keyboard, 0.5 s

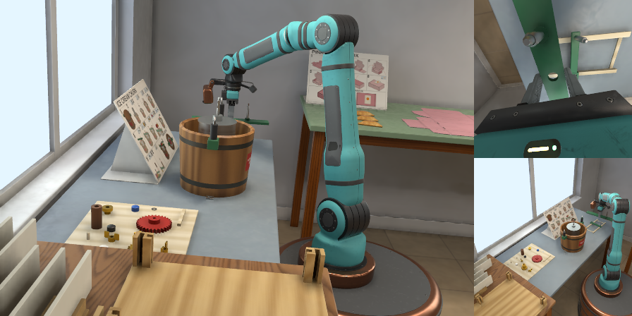R 15 534 2146, 0 100 0, 4 0 -100, 44. Base. Camera 645, 2 31 95, 100 -8 0

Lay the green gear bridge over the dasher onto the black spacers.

> r97 s86 q21 x10
